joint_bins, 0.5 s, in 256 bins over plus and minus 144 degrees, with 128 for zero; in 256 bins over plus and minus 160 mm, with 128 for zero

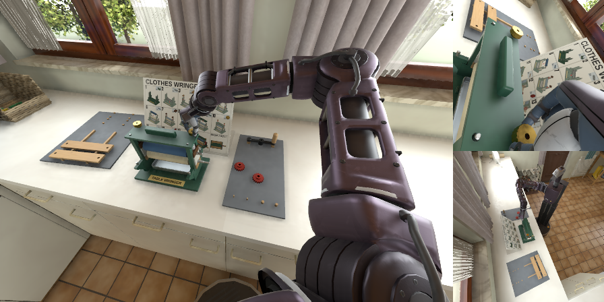R joints 115 45 -118 103 79 -47 45, 560 -136 208, 0 1 -100, 95 32 0, 10, tips 14 23 104, 14 55 105, 6 37 54, -8 34 48, -18 35 43. Torso joints 773. Base. Head -28 46. Camera 122 -38 562, 61 -32 -72, -47 -88 0

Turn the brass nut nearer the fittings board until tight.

130 125 126 130 123 123 144 0 128 128 128 128 128 128 128 129 127 128 129 127 128 128 128 127 128 128 128 128 128
